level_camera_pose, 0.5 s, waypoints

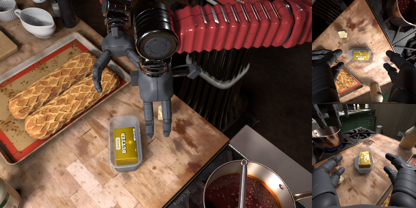R -93 656 514, 7 41 -91, -100 0 -8, 103, tips 18 -59 146, 18 60 147, -18 60 147, -18 -60 146. L 1 583 384, 0 100 0, 12 0 -99, 105, tips 19 61 147, 18 -60 147, -18 -61 147, -18 60 147. Camera 810, 1 82 57, 100 -1 0
R477664378507541409400500492103t500500500i500500500m500500500r500500500 L500646346500600500512500401105t500500500i500500500m500500500r500500500

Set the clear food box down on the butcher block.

done
